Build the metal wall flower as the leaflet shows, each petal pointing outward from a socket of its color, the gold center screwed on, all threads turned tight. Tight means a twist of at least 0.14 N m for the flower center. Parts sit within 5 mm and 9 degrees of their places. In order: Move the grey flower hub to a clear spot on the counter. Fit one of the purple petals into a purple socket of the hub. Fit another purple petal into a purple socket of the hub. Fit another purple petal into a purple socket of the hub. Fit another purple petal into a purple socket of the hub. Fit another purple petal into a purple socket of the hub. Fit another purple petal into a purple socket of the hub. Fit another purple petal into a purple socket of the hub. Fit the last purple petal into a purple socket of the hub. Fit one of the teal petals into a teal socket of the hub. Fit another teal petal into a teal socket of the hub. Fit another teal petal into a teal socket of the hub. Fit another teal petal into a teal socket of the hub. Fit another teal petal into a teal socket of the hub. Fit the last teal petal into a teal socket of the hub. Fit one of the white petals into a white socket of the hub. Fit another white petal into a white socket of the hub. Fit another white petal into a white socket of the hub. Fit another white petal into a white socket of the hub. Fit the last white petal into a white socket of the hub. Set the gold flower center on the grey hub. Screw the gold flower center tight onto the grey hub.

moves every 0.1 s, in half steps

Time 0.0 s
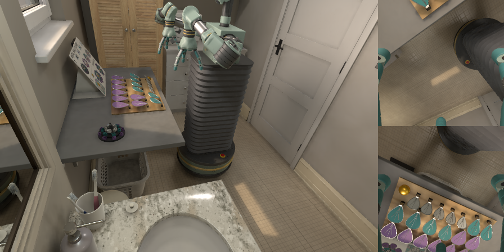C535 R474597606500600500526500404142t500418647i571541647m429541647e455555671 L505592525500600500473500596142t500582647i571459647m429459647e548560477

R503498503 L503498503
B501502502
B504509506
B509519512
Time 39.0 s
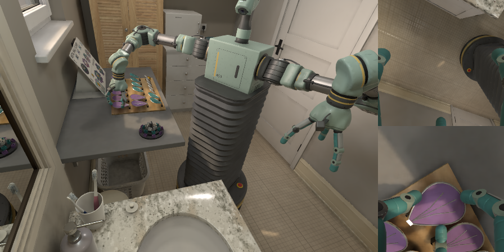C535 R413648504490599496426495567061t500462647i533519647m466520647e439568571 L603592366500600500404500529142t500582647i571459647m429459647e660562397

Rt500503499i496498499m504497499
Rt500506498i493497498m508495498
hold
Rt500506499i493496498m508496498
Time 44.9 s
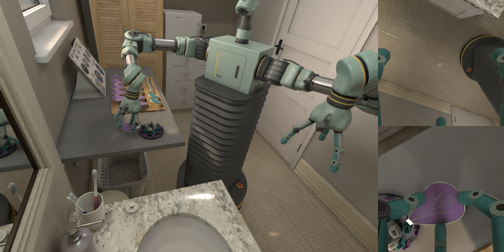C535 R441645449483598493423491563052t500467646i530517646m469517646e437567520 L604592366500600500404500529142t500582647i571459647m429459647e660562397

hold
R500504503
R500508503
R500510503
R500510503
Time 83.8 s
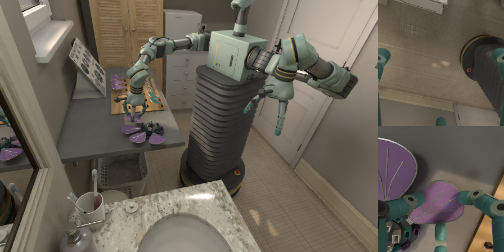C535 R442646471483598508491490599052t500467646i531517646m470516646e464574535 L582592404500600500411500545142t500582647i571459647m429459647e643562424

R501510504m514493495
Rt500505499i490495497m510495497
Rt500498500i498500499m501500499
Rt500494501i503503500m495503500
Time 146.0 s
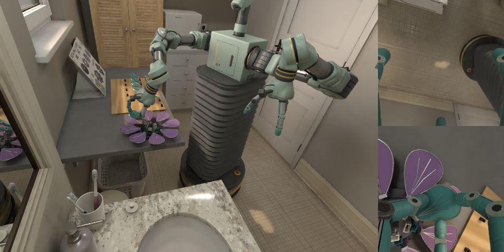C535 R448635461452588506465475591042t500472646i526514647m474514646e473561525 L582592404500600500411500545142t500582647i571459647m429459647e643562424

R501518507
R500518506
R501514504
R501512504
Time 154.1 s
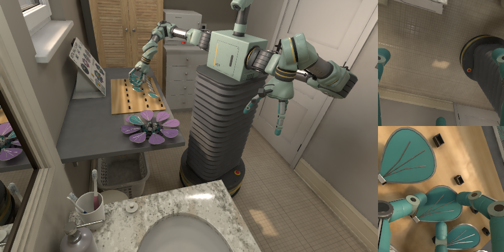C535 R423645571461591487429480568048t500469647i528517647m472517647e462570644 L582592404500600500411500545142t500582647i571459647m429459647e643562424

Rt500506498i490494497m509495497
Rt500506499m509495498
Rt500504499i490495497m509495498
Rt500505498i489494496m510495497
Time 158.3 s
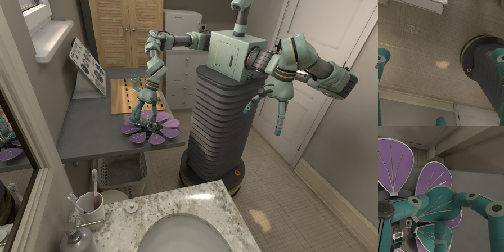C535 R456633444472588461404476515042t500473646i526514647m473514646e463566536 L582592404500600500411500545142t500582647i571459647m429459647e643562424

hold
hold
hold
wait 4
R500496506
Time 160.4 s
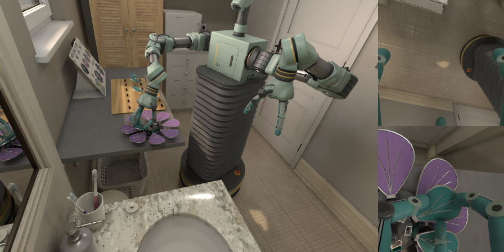C535 R456639444471588461404475514042t500473646i526514647m473514646e463570535 L582592404500600500411500545142t500582647i571459647m429459647e643562424

hold
hold
hold
hold
R498502504
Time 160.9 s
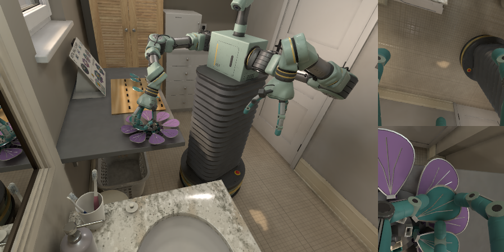C535 R456640444471588461404475515042t500472646i526514647m473514646e463571535 L582592403500600500411500545142t500582647i571459647m429459647e643562424

R500506503
R500510503
R500508503
R501506504t500506498i490494496m511495496
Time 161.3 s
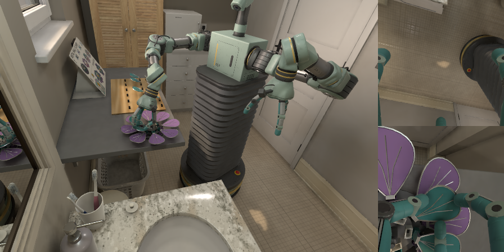C535 R455642444471588462404475515042t500472646i525514646m473514646e464572535 L582592404500600500411500545142t500582647i571459647m429459647e643562424

Rt500498500i499499499m503500499
Rt500493501i505503500m497503501
Rt500492501i505504500m495504501
Rt500492501i505504500
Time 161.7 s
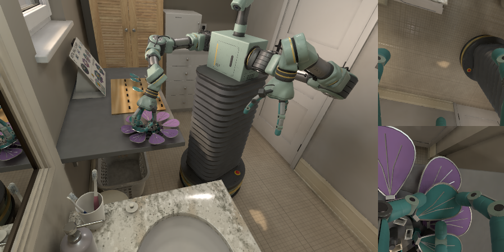C535 R455642444471588462404475514050t500467647i529516646m472516647e463572535 L582592404500600500411500545142t500582647i571459647m429459647e643562424

Rt500497500i503502500
Ri501500500
R501492504t500501500
R505480509
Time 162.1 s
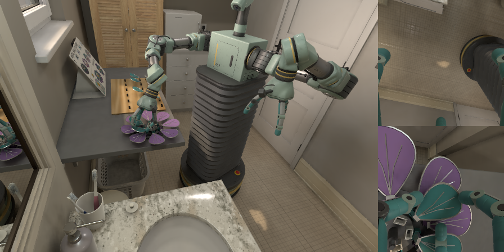C535 R455642444471588462404475514056t500464647i531518647m469518647e463572535 L582592404500600500411500545142t500582647i571459647m429459647e643562424

R509462519
R509438532
R506422547
R494424579500502497500
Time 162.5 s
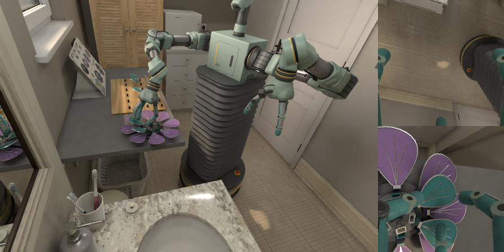C535 R457633449471588461404475514056t500464647i531518647m469518647e461566538 L582592403500600500411500545142t500582647i571459647m429459647e643562424

R479436611500506497500t500499500i501501500m499501500
R467458642502514496500
R460476662503518495500
R459490673505522496500t500499500
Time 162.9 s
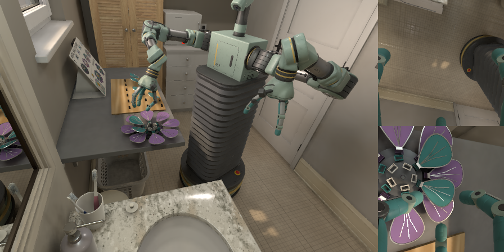C535 R452627470470588464405477521058t500464647i532518647m468519647e453558555 L582592404500600500411500545142t500582647i571459647m429459647e643562424

R457494677505524496500
R457498677505526496500
R457498677503526495500
R457498677503526495500
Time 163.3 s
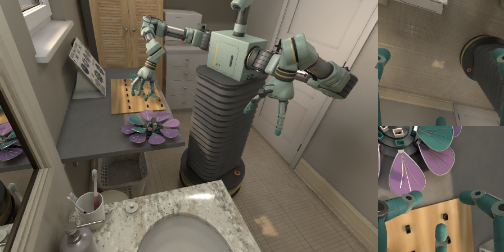C535 R445627497468590469408478533058t500463647i532519647m468519647e447556578 L582592404500600500411500545142t500582647i571459647m429459647e643562424

R457498677503526495500
R459498678503526497500
R457496677503528497500
R459498678503528497500
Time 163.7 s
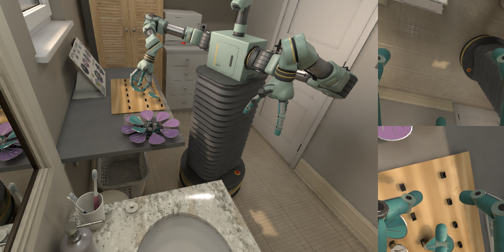C535 R438626524465590475413479545058t500463647i532519647m468519647e447557604 L582592404500600500411500545142t500582647i571459647m429459647e643562424

R457496677503526497500
R457498677503526497500
R457498677503526500500
R459498676503526500500
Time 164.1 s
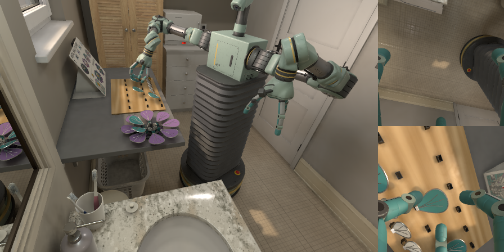C535 R431626552463591481420480557058t500463647i532519647m468519647e454561630 L582592404500600500411500545142t500582647i571459647m429459647e643562424

R459500676503526500500
R459504670502524499500
R463514662500520500500
R466530641501514502500
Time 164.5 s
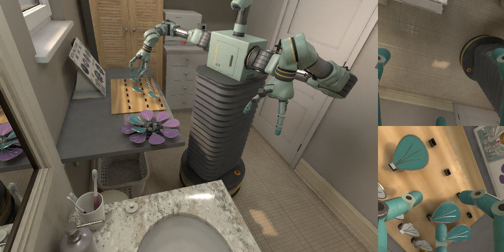C535 R425628578462591486428480566058t500463647i532519647m468519647e468570651 L582592404500600500411500545142t500582647i571459647m429459647e643562424

R470544616
R473554579
R477556547
R484540522
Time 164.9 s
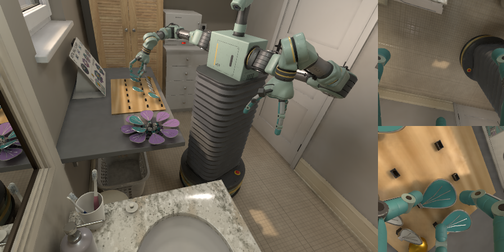C535 R421636591461591487429479568058t500463647i532519647m468519647e476576660 L582592404500600500411500545142t500582647i571459647m429459647e642562424

R491522508500502500500
hold
hold
hold
hold
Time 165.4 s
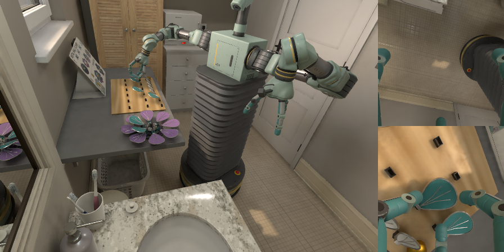C535 R420638591461591488430479568058t500463647i532519647m468519647e476576660 L582592404500600500411500545142t500582647i571459647m429459647e642562424

hold
R503498500
R503498497
hold
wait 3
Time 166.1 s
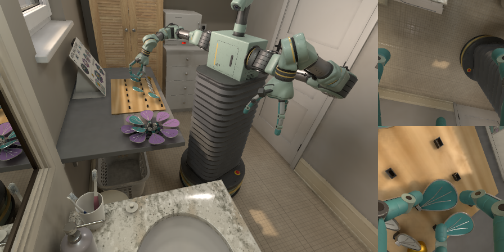C535 R420638591461591488430479568058t500463647i532519647m468519647e476576659 L582592404500600500411500545142t500582647i571459647m429459647e642562424

R497514500500498500500
R492530497498498501500
R489536496
R489532496
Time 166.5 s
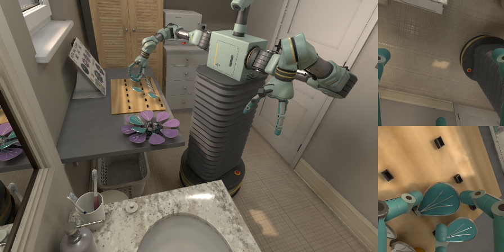C535 R419642590461591487429479568058t500463647i532519647m468519647e475575659 L582592404500600500411500545142t500582647i571459647m429459647e642562424

R490524498
R493516498
hold
hold
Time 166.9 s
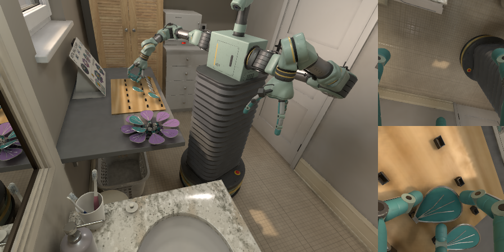C535 R417645589460591487429479568058t500463647i532519647m468519647e474575657 L581592404500600500411500545142t500582647i571459647m429459647e642562424

hold
Rt500505500i496498500m504497500
hold
Rt500505500i496498500m505497500
Rt500505500i496497500m501500500
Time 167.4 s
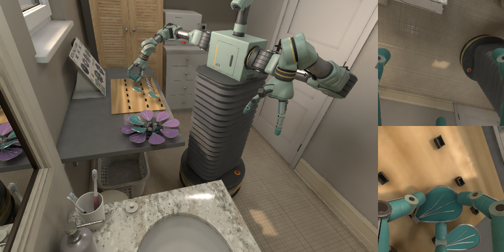C535 R417645590460591487429479568051t500467647i529517647m471517647e474575657 L582592404500600500411500545142t500582647i571459647m429459647e642562424

Rt500504499i496498499m505497498
Rt500505498i493496498m508495497
Rm508495497
Rt500506498i493496498m508495498
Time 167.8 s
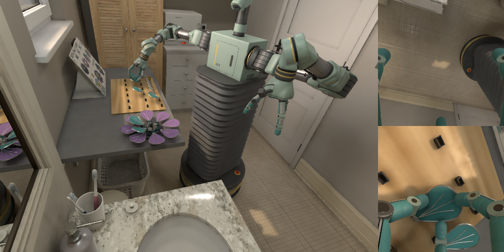C535 R417645590460591487429479568043t500472645i527515646m474515646e474575657 L582592404500600500411500545142t500582647i571459647m429459647e642562424

Rt500505499i491496498m509495498
Rt500505499i490495497m510495497
Rt500506498i489494496m511494496
Rt500507498i488494496m512493496
Rt500508497i487493495m513493495
Rt500509497i486493495m514492495
R504498502497500505500i485492494m515492494
R507494502496500511500
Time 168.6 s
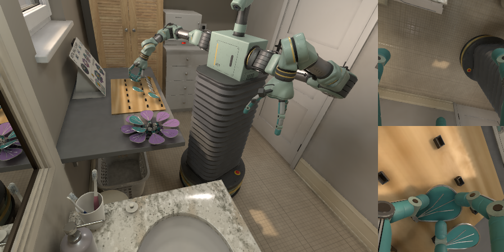C535 R417645590460591487430479568042t500473646i527515646m474515646e474575657 L582592404500600500411500545142t500582647i571459647m429459647e642562424

R507490502496500511500
R505484503497500508500
R504474502
R501464502
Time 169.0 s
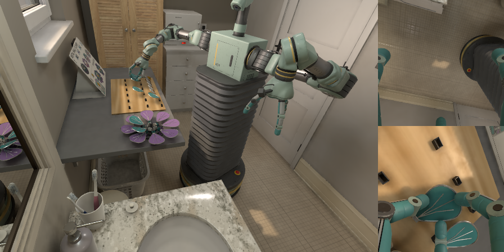C535 R418643590456588485431477568042t500473646i527514646m474515646e476576659 L581592404500600500411500545142t500582647i571459647m429459647e642562424

R501450502
R502434499
R505410493500498500500
R507396481502494499500
